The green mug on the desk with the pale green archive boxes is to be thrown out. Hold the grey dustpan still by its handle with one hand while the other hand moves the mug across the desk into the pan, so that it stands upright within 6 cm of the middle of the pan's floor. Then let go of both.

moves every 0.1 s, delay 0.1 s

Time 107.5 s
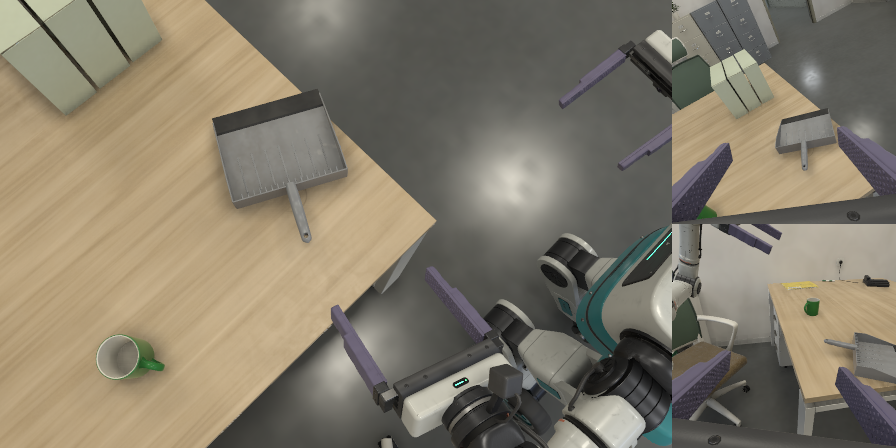C575 R601714345423533446448515584128e684759395 L514685279455546576589523538128e547721193

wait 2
L497501499500500499500
L494503499501500497500
L490506498502500495500
L485508497503500494500
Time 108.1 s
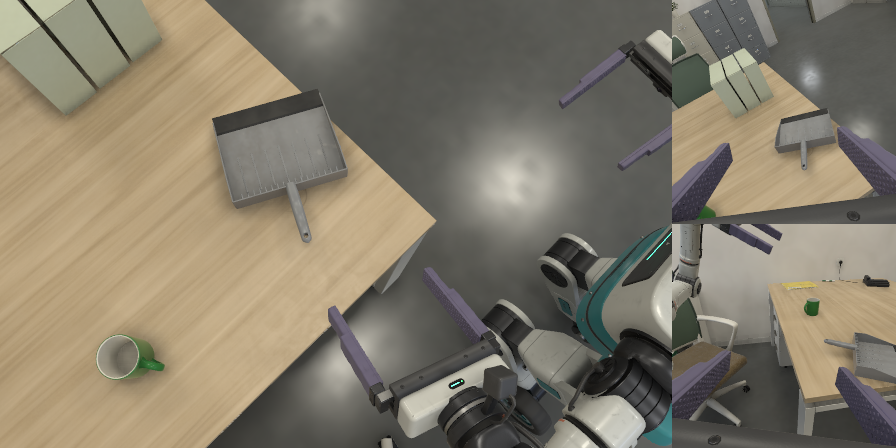C575 R601714345423533446448515584128e684759395 L513685279456547577590521539128e547721193

L482510497504500493500e497511504
L479513498504499491500e496514505
L476517499504500489500e495513507
L474521501504500488500e495514508
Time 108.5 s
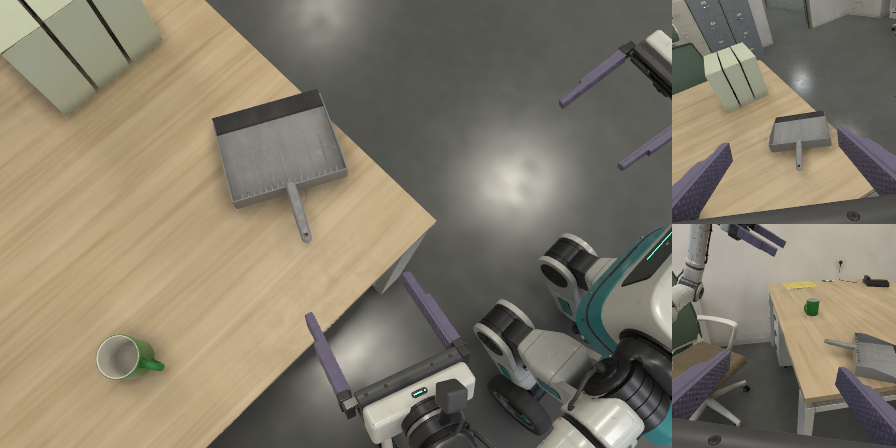C575 R601714345423533446448515584128e684759396 L504691278463548580592506540128e546727196

L473525504505500488500e495516509
L472529507505501487500e493516512
L472533511504502486500e492516515
L473537516504502486500e491517518
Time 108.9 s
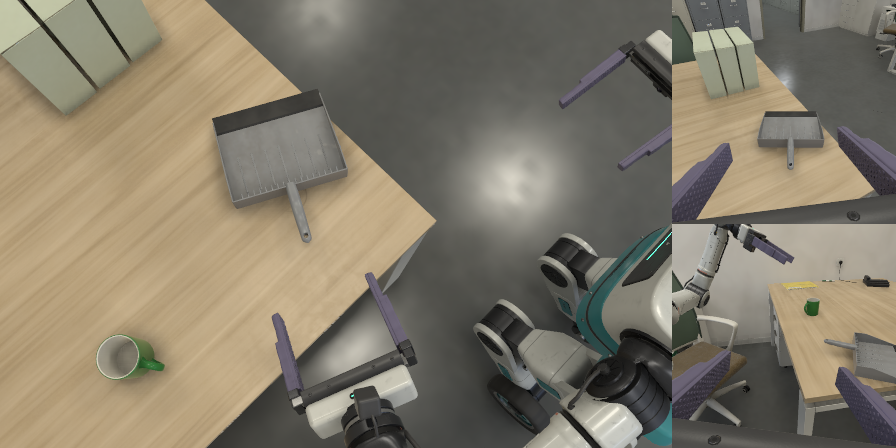C575 R601714345423533446448515584128e684759395 L493701280473548583592487538128e544732199

L476540521503503486500e490516521
L479542526502504486500e489513523
L482542530501504487500e489510524
L486543534500504488500
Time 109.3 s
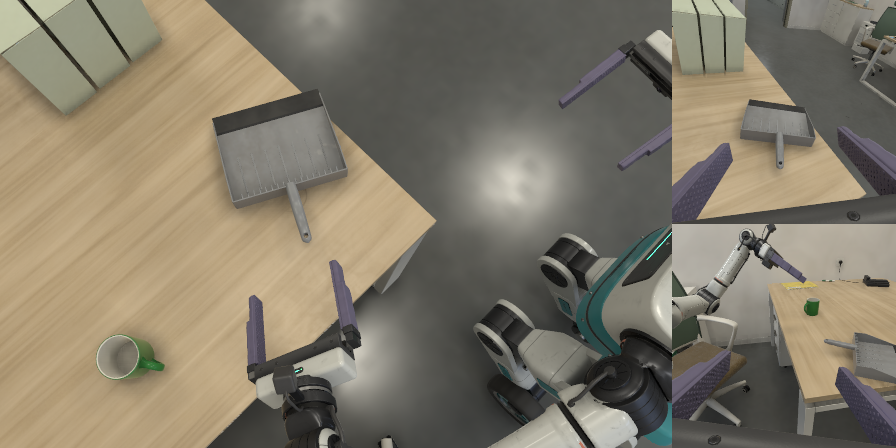C575 R601714345423533446448515584128e684759395 L483719289488549586588465532128e539738208

L490543536498504489500
L493541537497504490500e490503527
L496539537496504491500e491499525
L499536536495504493500e491497526
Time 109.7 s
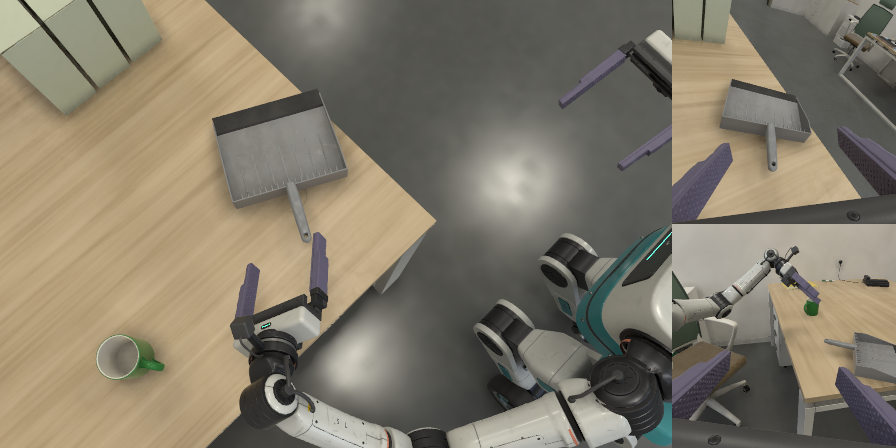C575 R601714345423534446448515584128e684759395 L478738305504552585583450526128e534741221

L501533534495504495500e492497526
L502529530494504496500e494494524
L502526526493503497500e494492524
L501522523493503499500e495490522
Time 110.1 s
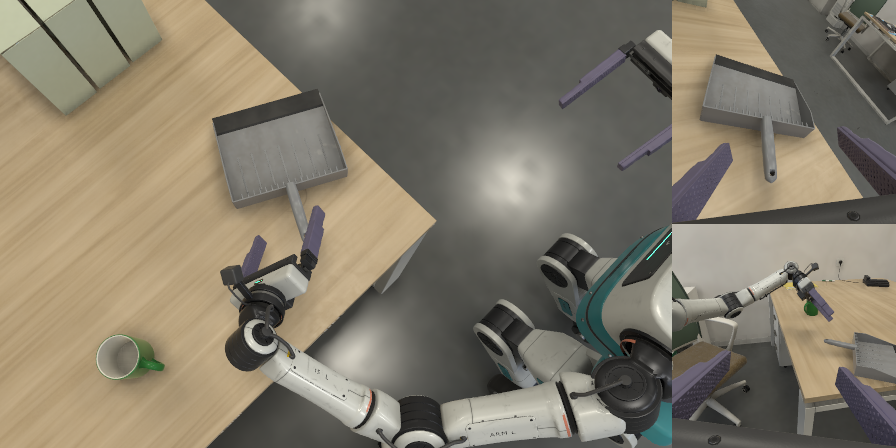C575 R601714345423534446448515584128e684759395 L478754321516559579579444525128e530738236

L501518519494503500500e496491520
L500514515494502500500e498492518
L499512511494501500500e499492515
L499509508495501501500e499493511
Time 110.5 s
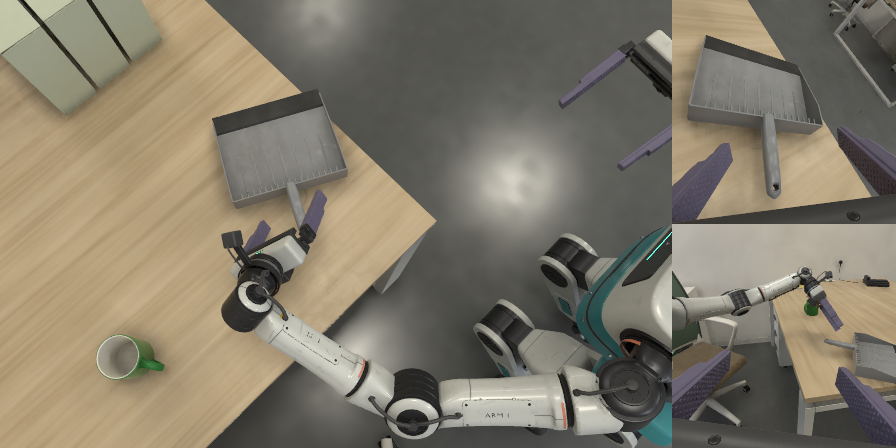C575 R601714345423533446448515584128e684759395 L479761329520565573580446526128e529735243

L499507506497501502500e498494507
L499505504498500501500
L499502503
L500501501499500500500
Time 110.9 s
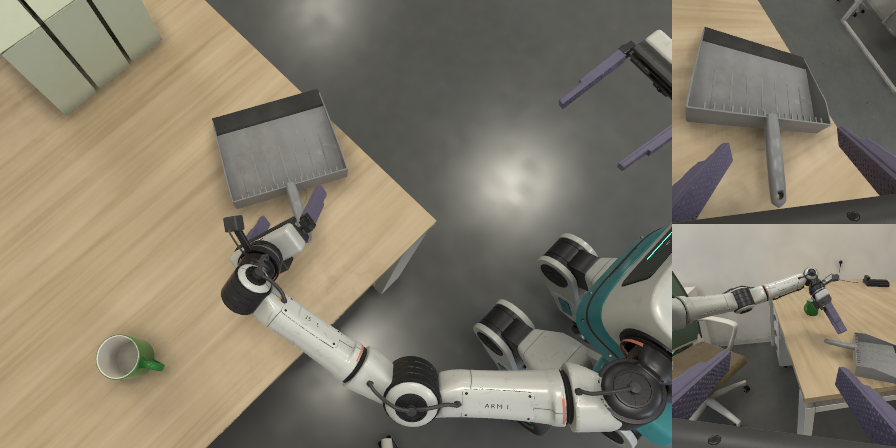C575 R601714345423533446448515584128e684759395 L479765332520570569581449529128e528732247

L500500500
hold
hold
L501509504500500500460
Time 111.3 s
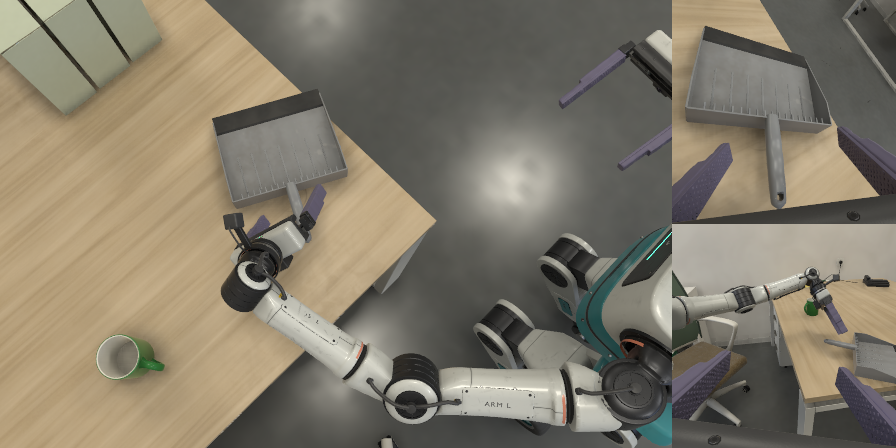C575 R601714345423533446448515584128e684759395 L478765332520570568581449529128e528732248

L503519508
L504526512
L504527513
L503523511
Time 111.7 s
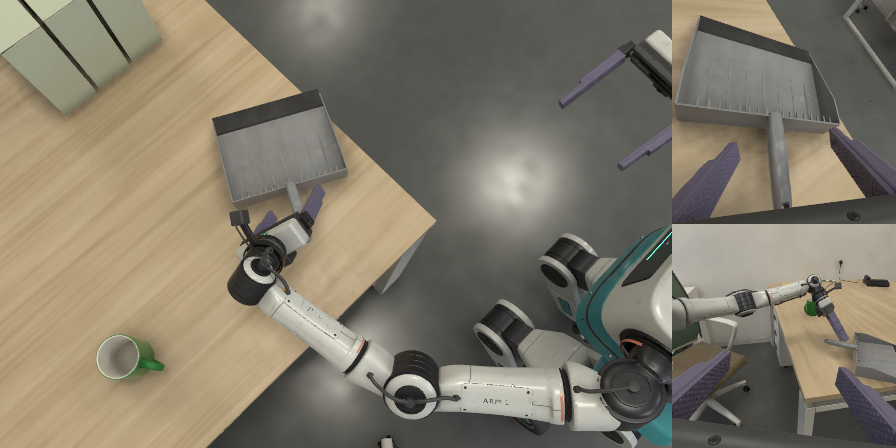C575 R601714345423533446448515584128e684759395 L480774336520570568581449529098e529735249

L502517508500499500460
L502513506500499501460
L502511505500500501479
L501507503
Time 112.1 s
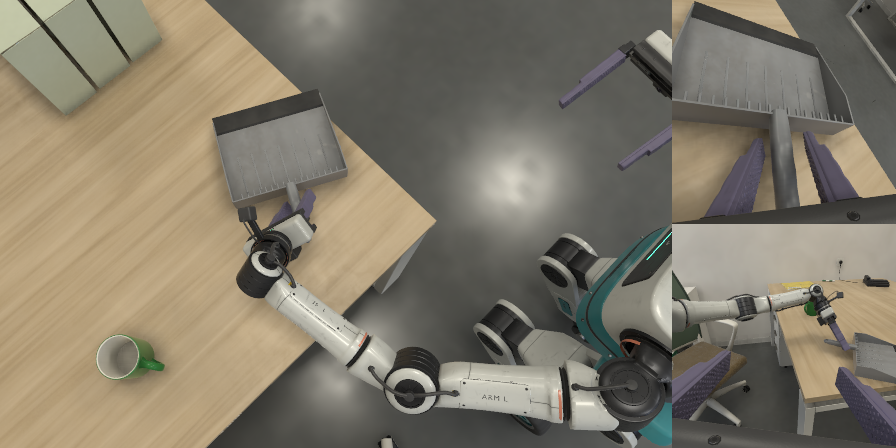C575 R601714345423533446448515584128e684759395 L481781339519570569581449529046e530739251

hold
hold
L499499500500500500460
L499500500500500500460
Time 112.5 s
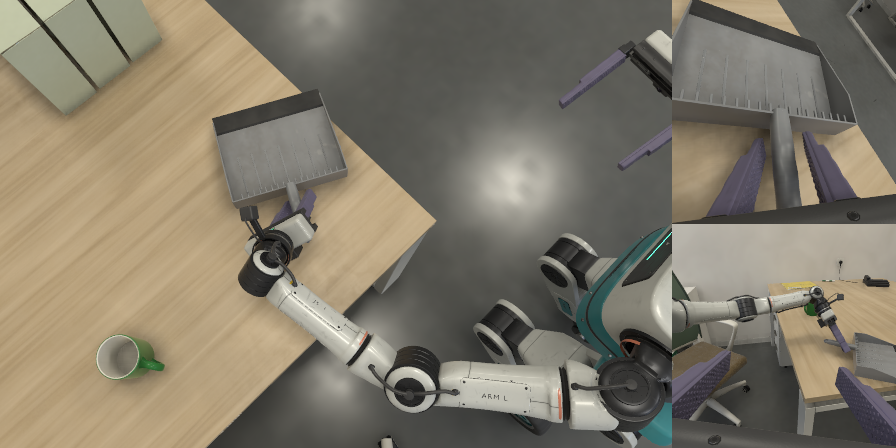C575 R601714345423533446448515584128e684759395 L481782340519570569581449529036e530740251

L500500500500500500470
hold
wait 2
L499500504500497499500
L498500508500494499500
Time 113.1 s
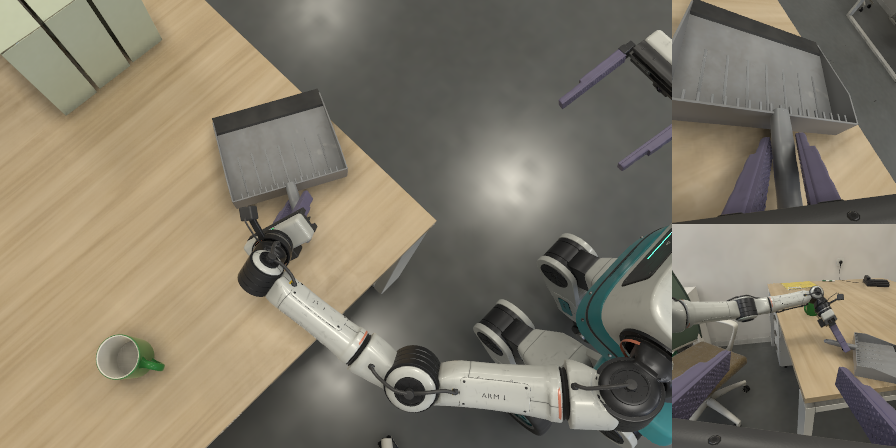C575 R601714345423533446448515584128e684759395 L481782340519570569581449530029e530740251

L497500510500490500500
R499501500500500500496 L497500512500487500500
R491504499501502499500 L498500515500485499500
R480508499503504498488 L499500516501483499500
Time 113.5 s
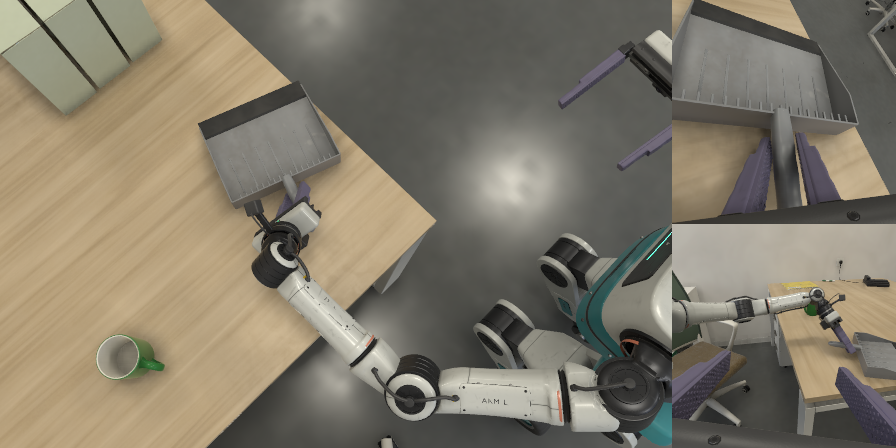C575 R601715345422534447448515584128e684759395 L480782345507571570575450543029e530742248

R469513497504506497500 L500500513501482499500
R461518497505508496490 L502500512501483499500
R456521498505509495500 L504500511501483499500
R455523499505509495492 L506500509501483499500
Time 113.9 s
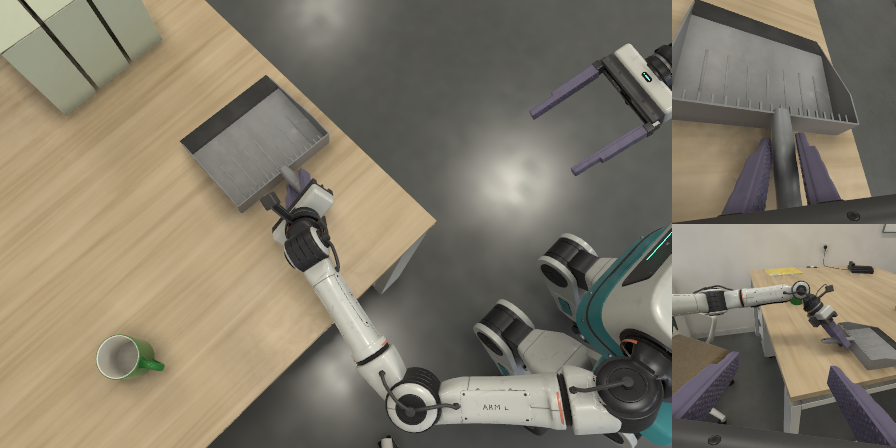C575 R583723344420543459459512591108e674755395 L480782352484571569558450565029e531743243

R456525500505509496500 L507500507501483499500
R457527501504509497491 L509500506501483499500
R459528501503509497500 L511500504501482499500
R459529501503510497492e477506485 L513500501501482499500
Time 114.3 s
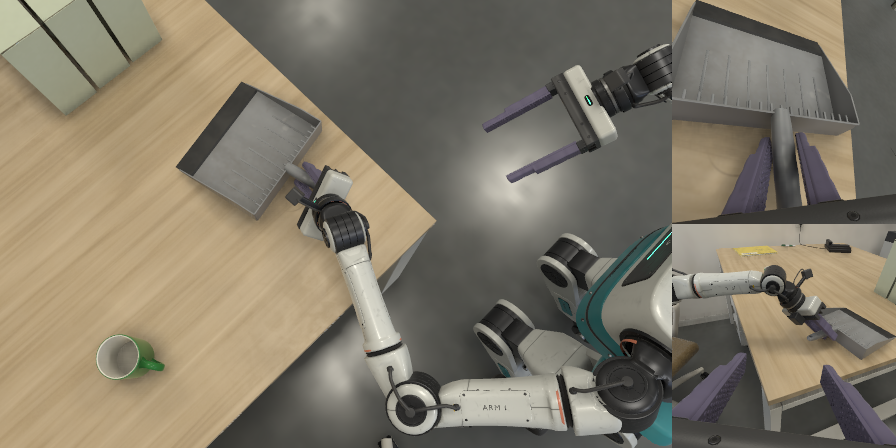C575 R564735344418550472472508596091e663755392 L484782354465571562538451578029e531744242

R460531503503510497500e478507484 L514500499502482499500
R461533504503509497492e481507484 L515500498502482499500
R462533504503509498500 L517500498501483499500
R464534504503509499493 L518500496502484499500
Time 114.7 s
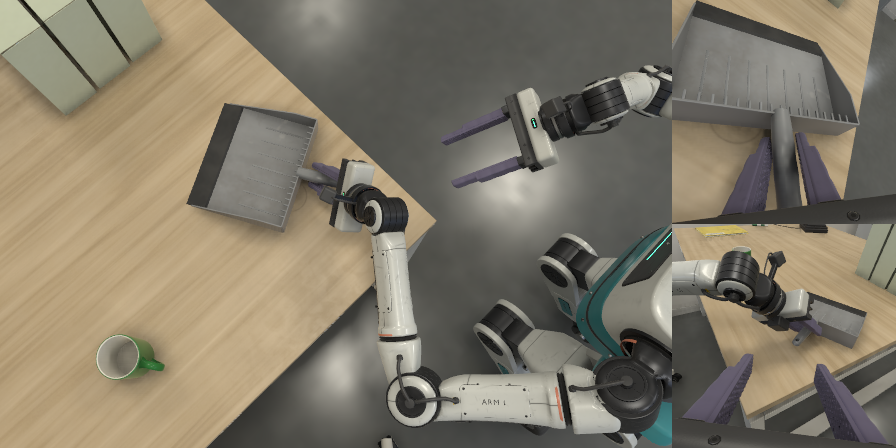C575 R548747345418554484484505599075e656757386 L490782353451571551518451585029e532746244

R466534505502508499500 L517500494502485499500
R469533505502508499496 L516500495501487499500
R476527505502506500500 L512501495501490500500
R484518503501504500500 L509500496501494500500
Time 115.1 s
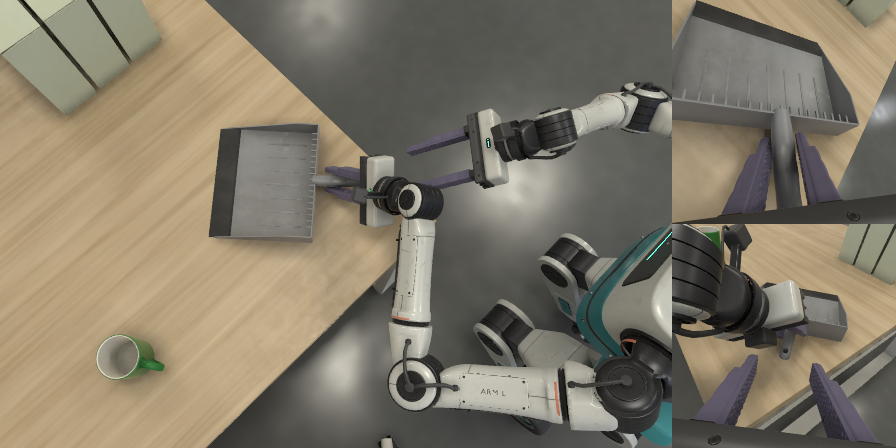C575 R534761347418557496496501600064e649760379 L497782351441570539498450587029e533749250

R492509502 L505500498501497499500
hold
hold
hold
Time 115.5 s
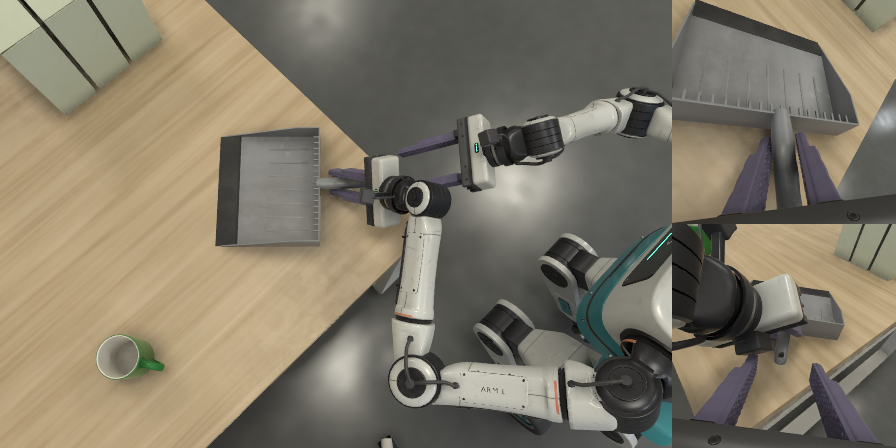C575 R531765348418557498498501600064e648761377 L498782350440571537495450587029e533749251

R499501500 L502500501501499500527
hold
hold
hold
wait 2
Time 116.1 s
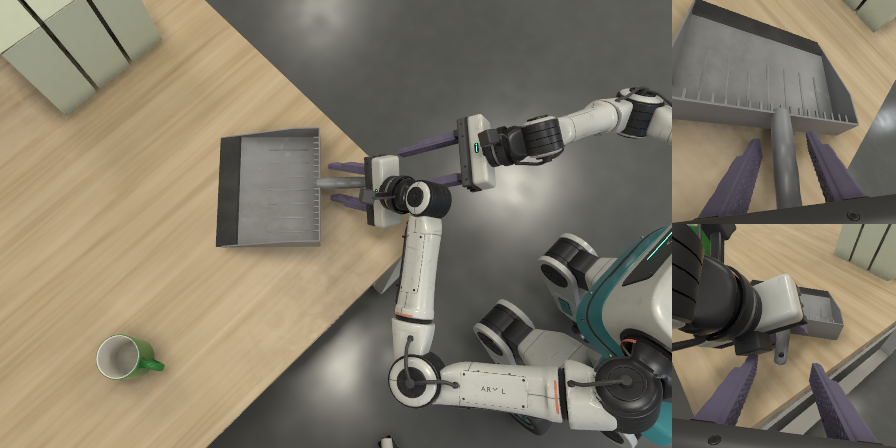C575 R531765348418557498498501600064e648761377 L498782350440571537494450586056e533749251

R501500500 L502498501
R509496500 L505490499
R517493501 L508480495500500501505
R515495501500501500500 L507470487
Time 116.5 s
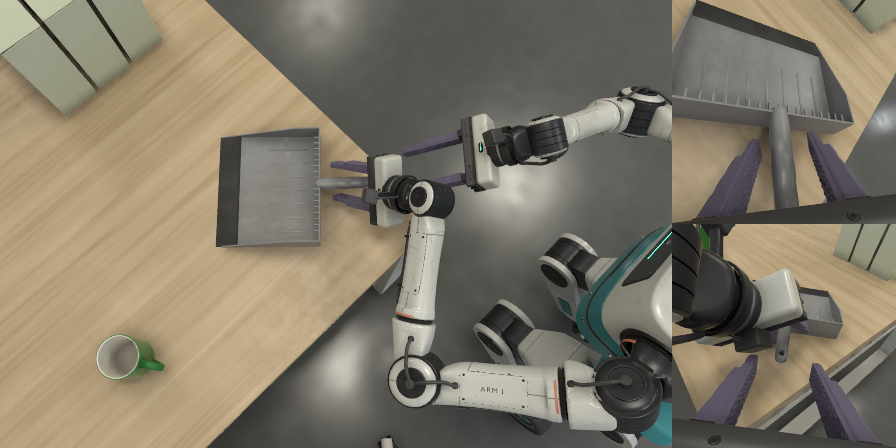C575 R535763348417556498498501600064e650762378 L500778349439570538495449586056e533748251

R506498500 L502466481499500502511
R495503500 L485474474497500504500
R485507500500500499496 L468486470496500506505
R474512498 L459494469496501507500
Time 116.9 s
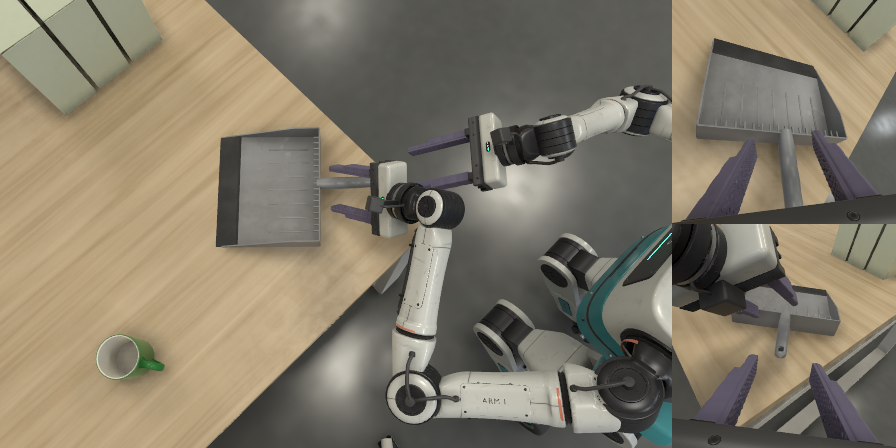C575 R535764348418557499499501600064e650762378 L497767340436568536497451587073e531744246

R467516497501501499493 L458497469496501507505
R464519498501501499500 L458498469495500506500
R463520499500501499500 L458498469495500506505
R469520499 L459498468495500507500e502489477
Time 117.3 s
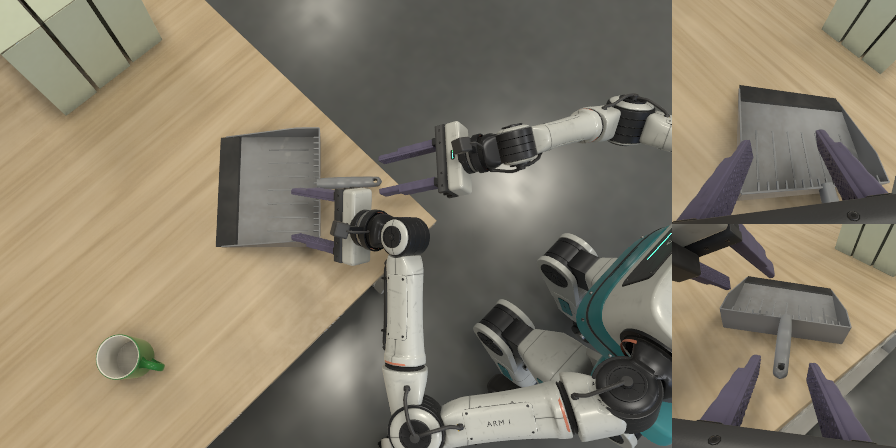C575 R518772348419559500500500600057e639759370 L475765324429563531503458591082e531740230

R478519499501500500489 L461498466495500507506
R485516500e493496494 L462498465495500507500
R490512500500500500460e495493500 L463499464494500507505
R495506500500500500460e498495502 L464499463493500506500
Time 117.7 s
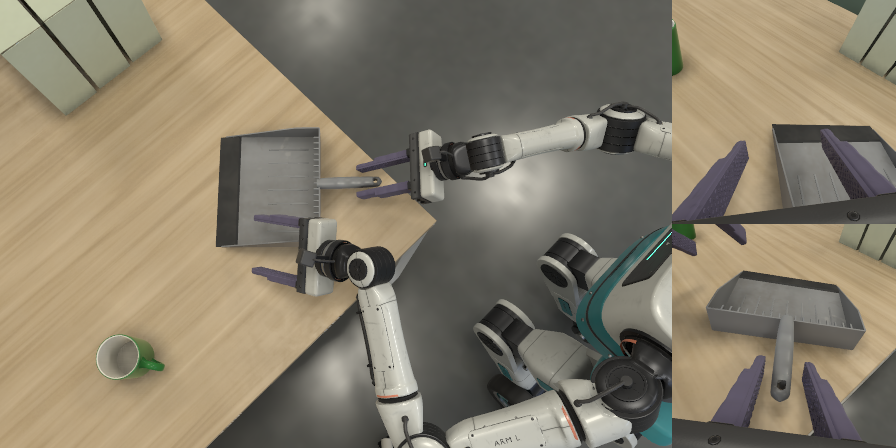C575 R511779347419559501500500600035e636757367 L460765311423558527507465594094e532736223

R499502500500500500475 L465498462493500506506
L466499462494500506500
L466499461494500506506
L467499461493500506500
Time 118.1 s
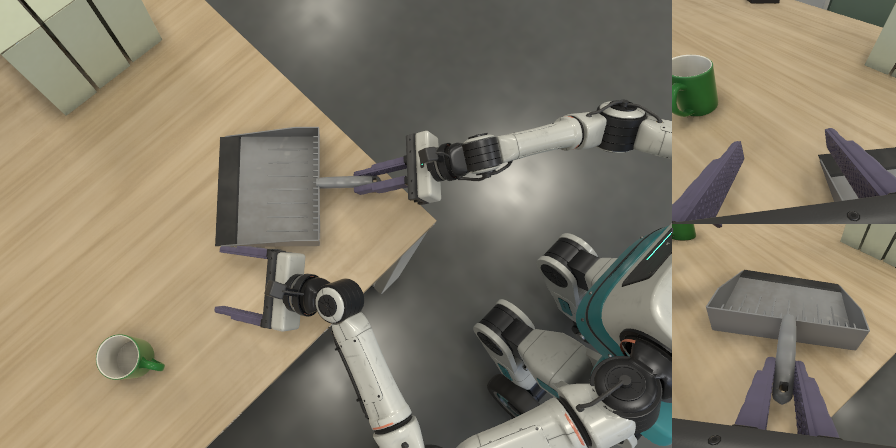C575 R510780347419559500500500600021e635756367 L444764294418554522510476597106e535733215

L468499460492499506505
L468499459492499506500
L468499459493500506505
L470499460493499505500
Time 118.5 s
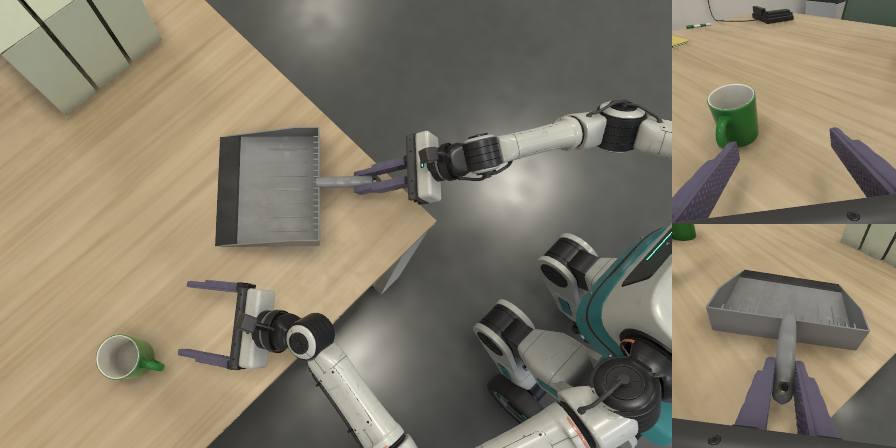C575 R510780347419559500500500600021e635756367 L429764276414548515511488599116e537732210

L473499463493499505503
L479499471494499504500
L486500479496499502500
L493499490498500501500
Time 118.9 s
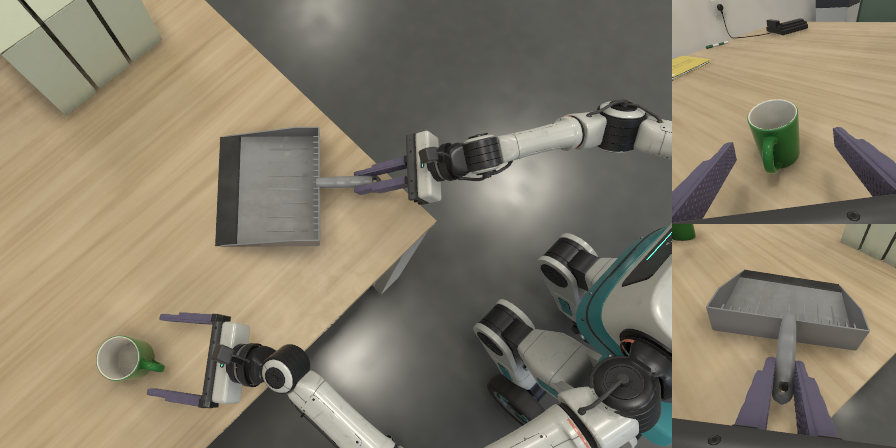C575 R510780347419559500500500600021e635756367 L418764261411544510510499599118e538731208

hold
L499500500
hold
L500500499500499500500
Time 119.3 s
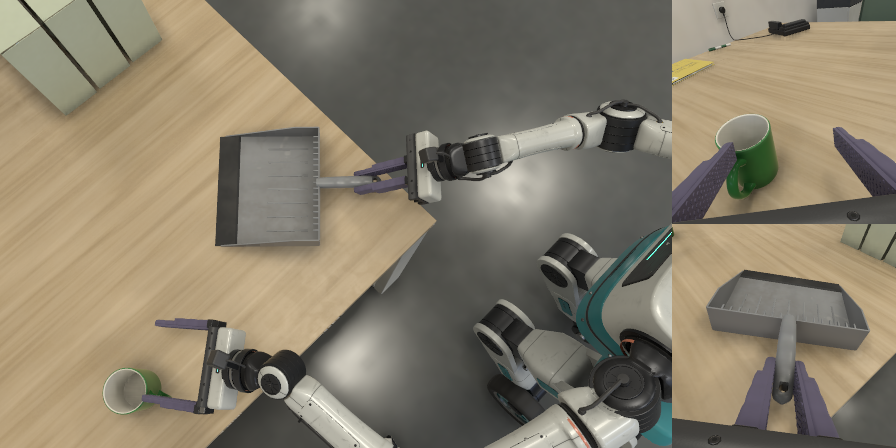C575 R510780347419559500500500600021e635756367 L417763260410543510511500599118e538731208

L499501492500497500500e500496499
L496503484500494500500
L489506475500491499500
L484512472500490499500
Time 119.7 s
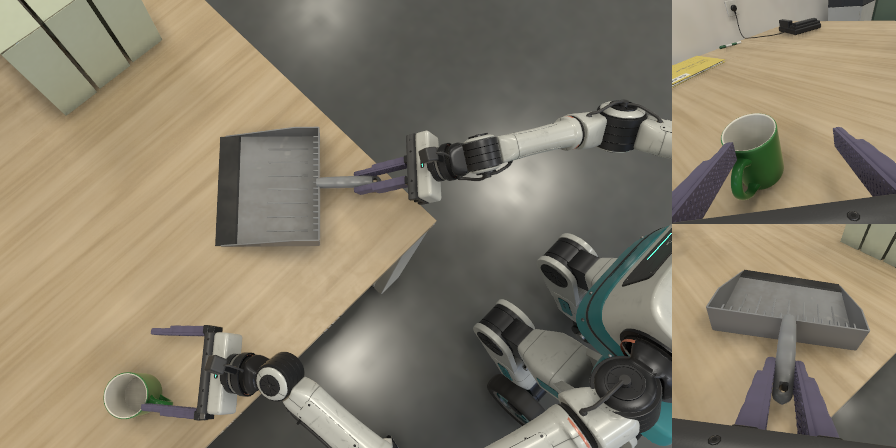C575 R510780347419559500500500600021e635756367 L416764255410543504504500600118e537730208

L477519479500493500500
L472524489500496500500
L474522495
L479518498500500500480
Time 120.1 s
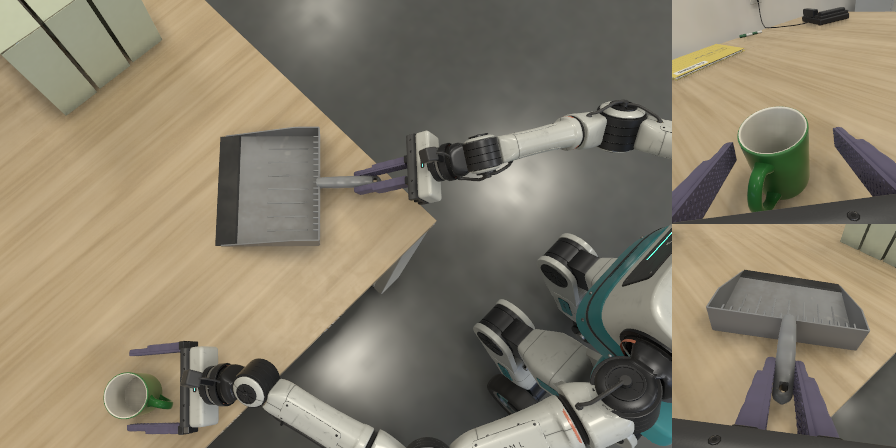C575 R510780347419559500500500600021e635756367 L405773247411545495494500600118e534735217

L484513500
L489509501
L494505500
hold
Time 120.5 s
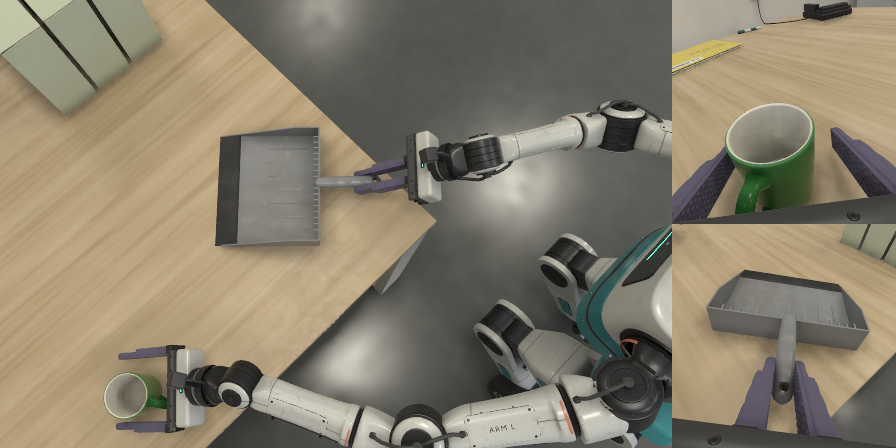C575 R510780347419559500500500600021e635756367 L399778246411545495495499600102e531738229

hold
L500500500499500500460
L500501500499500500460
L500501502500500500460
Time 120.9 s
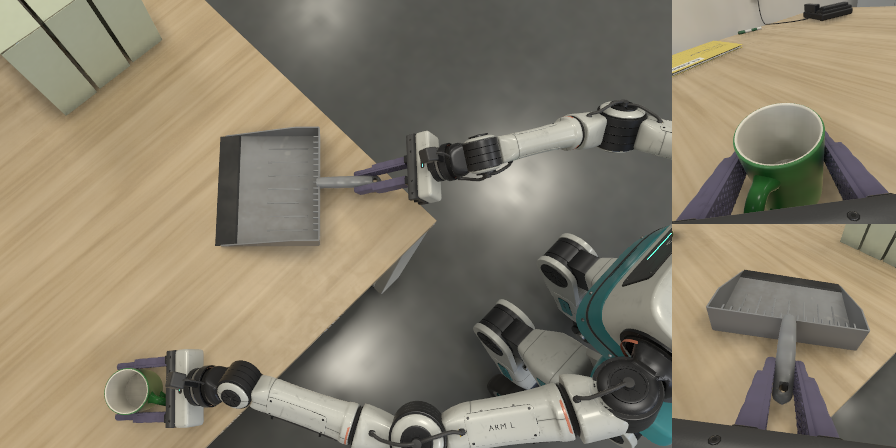C575 R510780347419559500500500600021e635756367 L398778246410544495495500600078e531738231

L500501501500500500490
L500501501500500500490
L500501501500500500490
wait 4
L500498509500502500500
L501495519500504500500
L502494531500508500500
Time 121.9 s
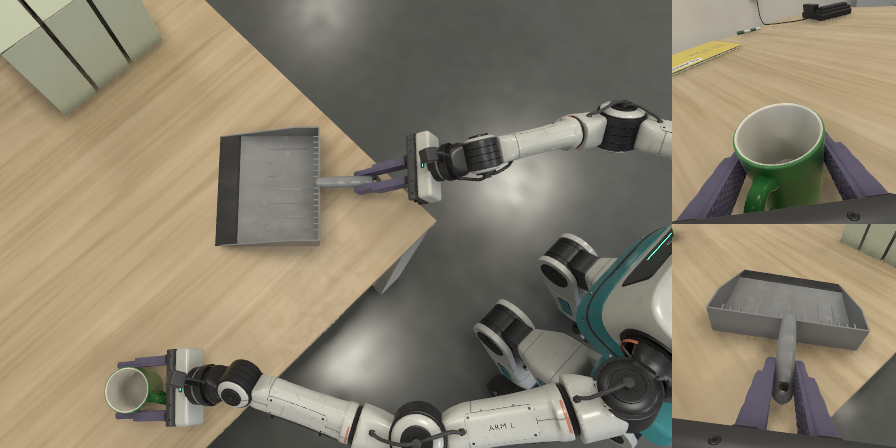C575 R510780347419559500500500600021e635756367 L399778248411544496496500600078e531738231

L504496543500511500500
L505498551500512500500
L506498555500513500500
L507498555501513500500
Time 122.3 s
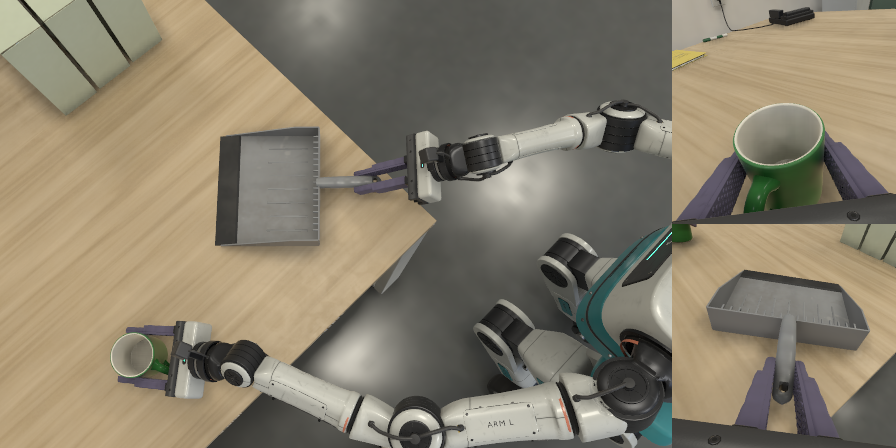C575 R510780347419559500500500600021e635756367 L401777269411545512513500599078e530738235

L508498555501512500500
L508498554500511500500
L509497554500510500500
L510498554500508500500
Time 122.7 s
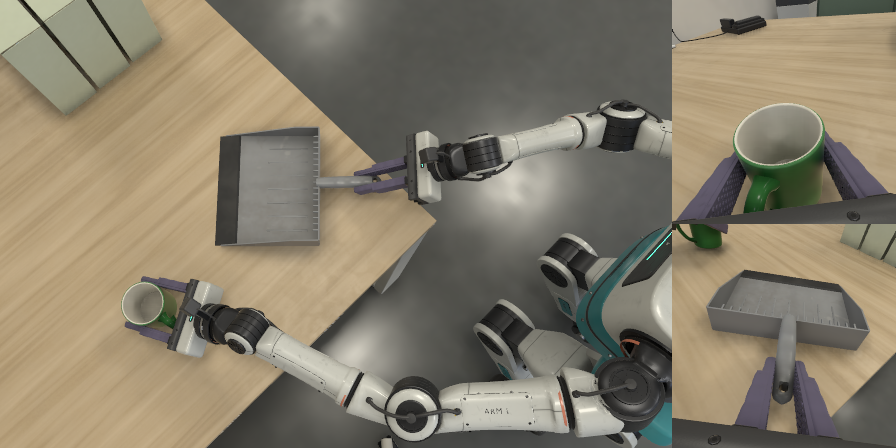C575 R510780347419559500500500600021e635756367 L404776293415545528531500595078e530738244

L511498554500507500500
L511497554500507500500
L511497553500507501500
L514498552500507500500
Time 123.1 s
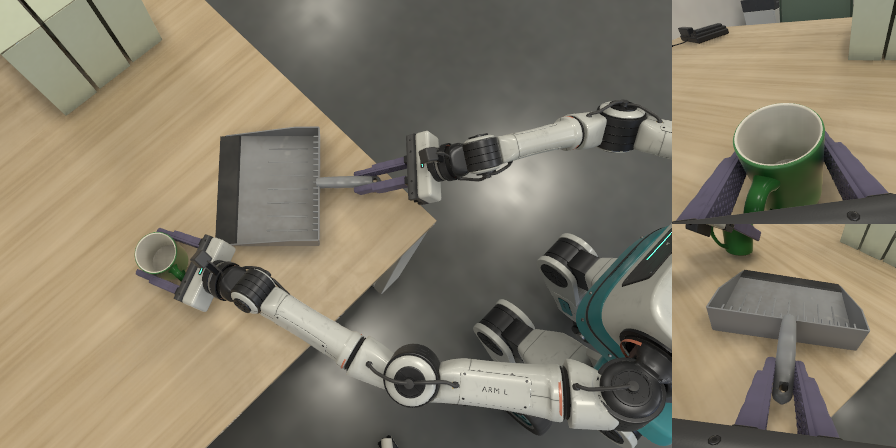C575 R510780347419559500500500600021e635756367 L409775318419544537542500591078e531738259

L518497551500508500500
L525497548500509500500
L532498543500511500500
L541499535500513500500
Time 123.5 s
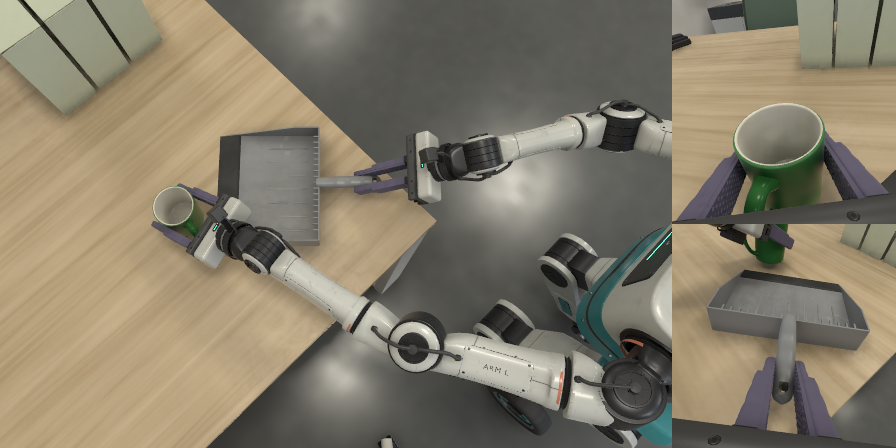C575 R510780347419559500500500600021e635756367 L417775337423544546551500586078e532737266

L548499528500514500500e494506464
L552500520500514499500e497505461
L554501514500514499500e499506462
L554500511500514500500e500504466
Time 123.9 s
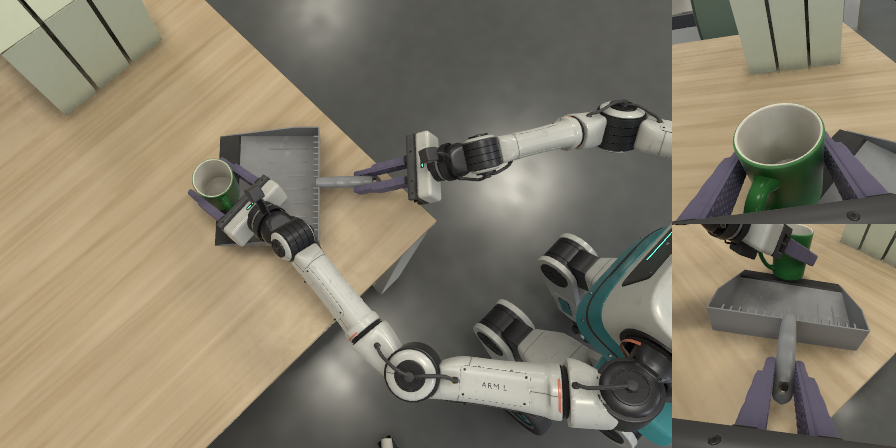C575 R510780347419559500500500600021e635756367 L438774350434544560567500574078e530741252

L553501510500514499500e501501471
L545501508500512499500e501499478
L535502505500509500500e501499484
L520506503500506500500
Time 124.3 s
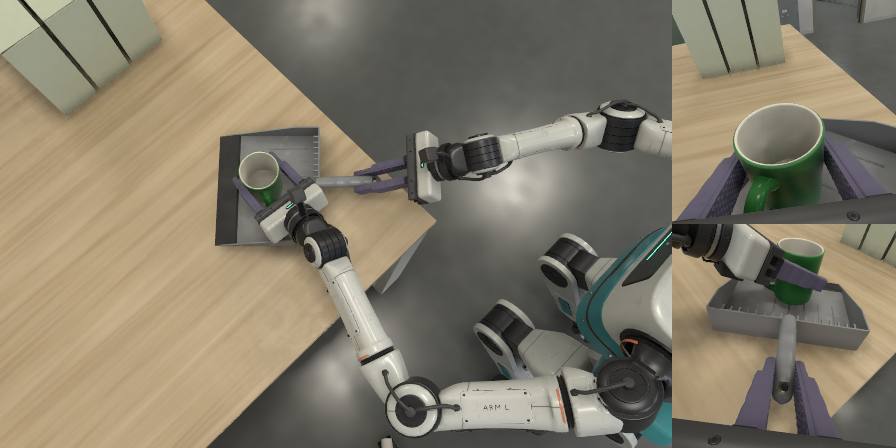C575 R510780347419559500500500600021e635756367 L460775355446544572580500560078e531742240

L507508501
L501506500
hold
hold
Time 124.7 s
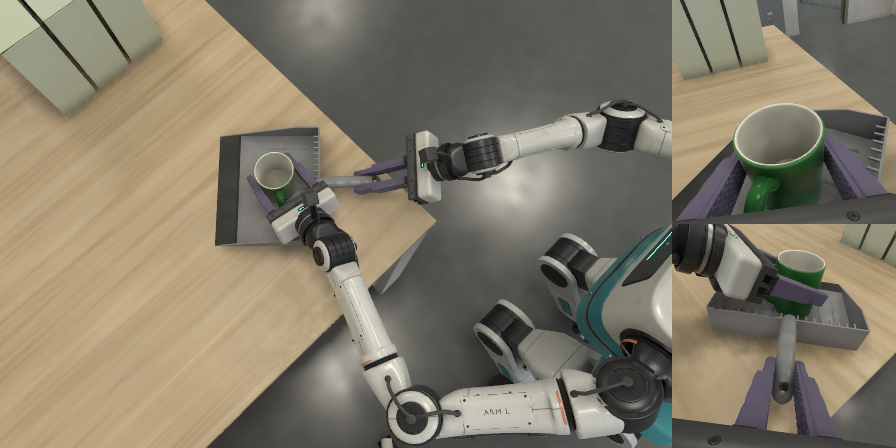C575 R510780347419559500500500600021e635756367 L465777356450544575583501555078e531743238

L500502500500500499528
hold
hold
hold
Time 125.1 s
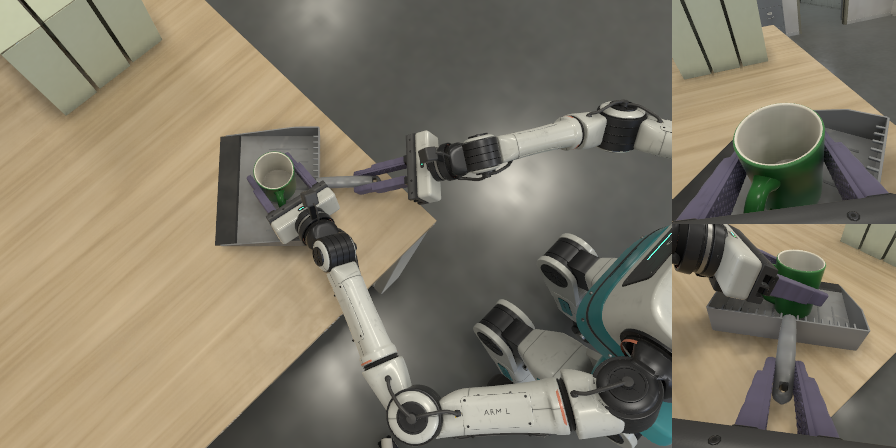C575 R510780347419559500500500600021e635756367 L465777356450544575583500555081e531743238

hold
hold
R500502500500501500535 L502496496
L507489490
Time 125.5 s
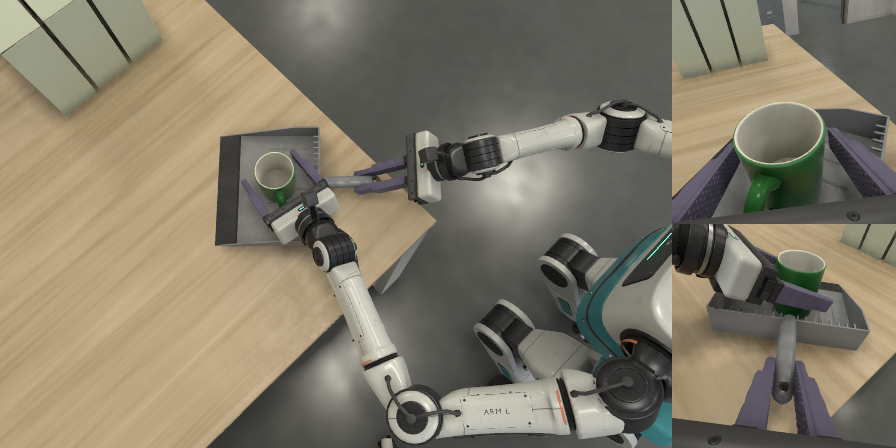C575 R510780347419559500500500600021e635756367 L466777355451544575583500555106e531742237

L512481482
L517475475500500500503
R500500500500500500500 L521470470500499499500
L524468469501498497500
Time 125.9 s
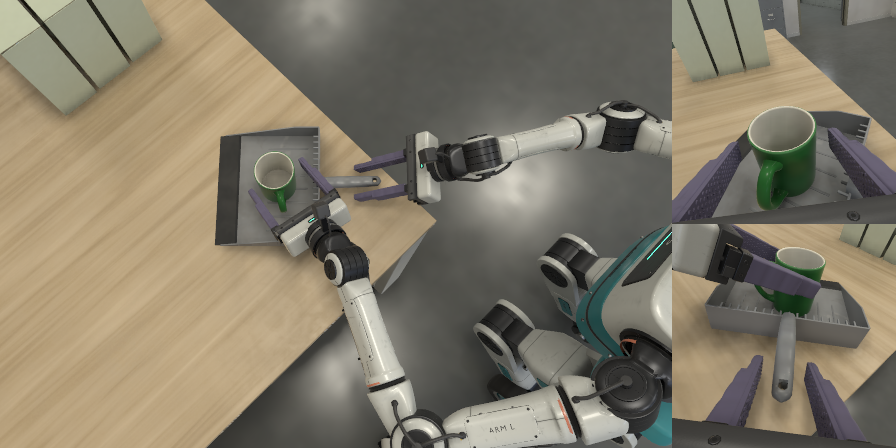C575 R510780347419559500501500600056e635756367 L471768346450544574583500556106e532739228

L522475477502495493497
L518488489503492488500
R502495500 L514497498504491486489
R507488500 L512501503505490486500
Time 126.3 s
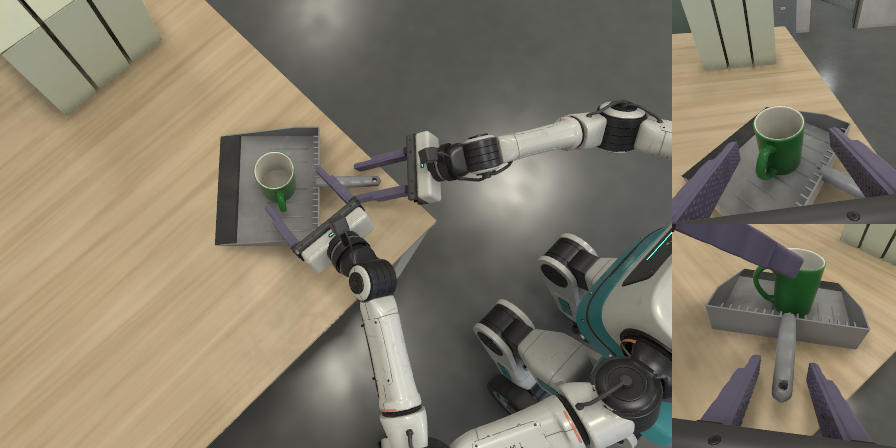C575 R510780347419559500500500600056e635756367 L480759338449548572577487563101e534734217

R514480501500500500503 L512502504505489487495
R522473503 L512503504504489487500e497501508
R529471505 L514503504505489487494
R535475509 L515503504505489487500
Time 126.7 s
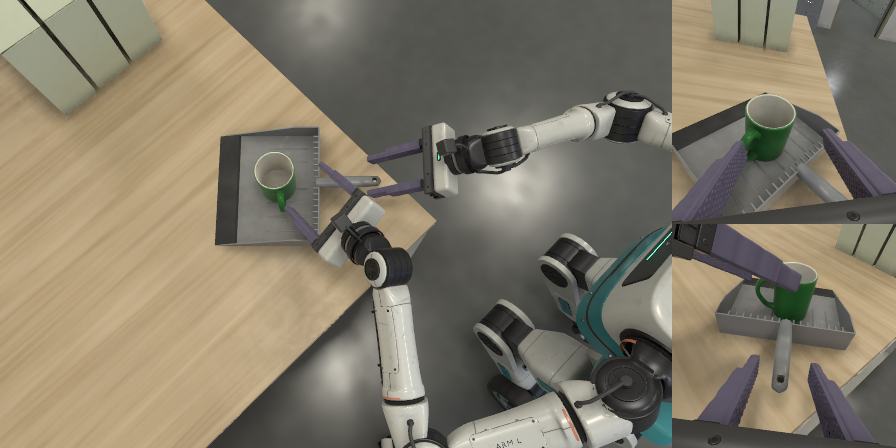C575 R520768348419559500500500600059e640755374 L487760340448554566558465574087e533736222

R539481513 L516504505505489488495
R542488516 L517505505505488488500
R542494517 L518505504505488488495
R539496517 L518505504506488488500
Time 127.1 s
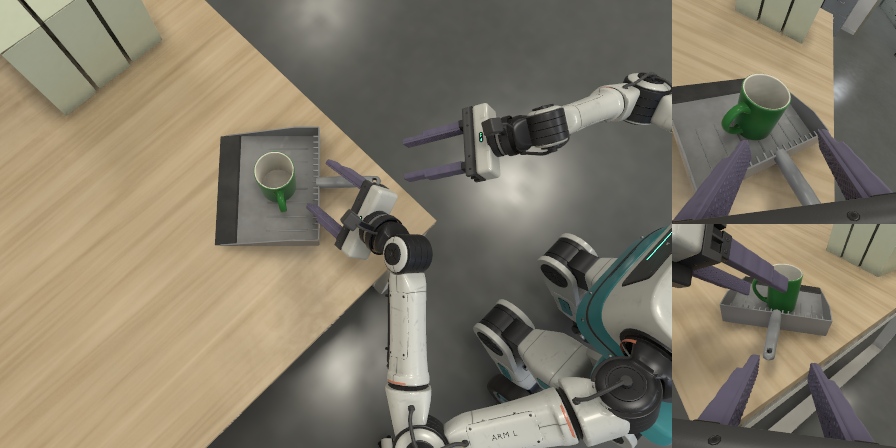C575 R536762354419559501500500600059e649756382 L493762341447558562539452579077e532738226

R533497515 L519505504506488488494
R525498511 L520505504505488489500
R515499507 L520504504505488490496
R506500503 L519505504506488489500
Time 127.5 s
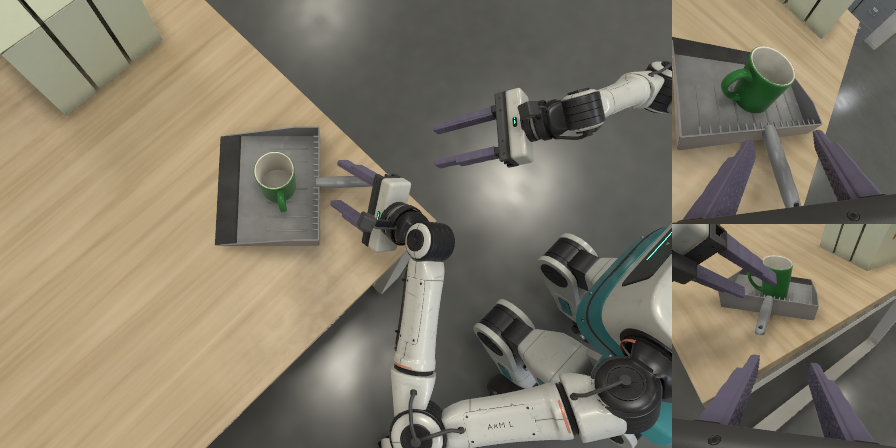C575 R549760360419559500500500600059e661758389 L502764343447563557514440579067e532742231

L516505504505490491497
L513504503503493494500
L508501502502495496500
L503500501
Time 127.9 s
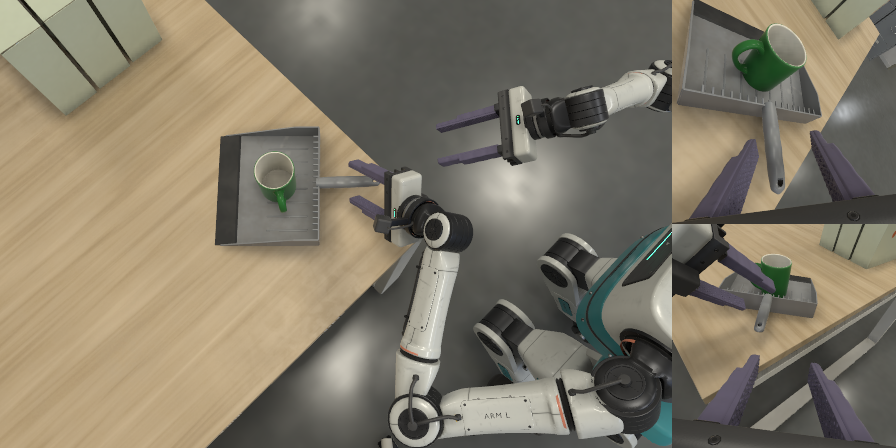C575 R550761360419559500500500600059e662758390 L509766344447565554496434575064e532745237

hold
hold
L496509504500500500496
L493519508500500500493
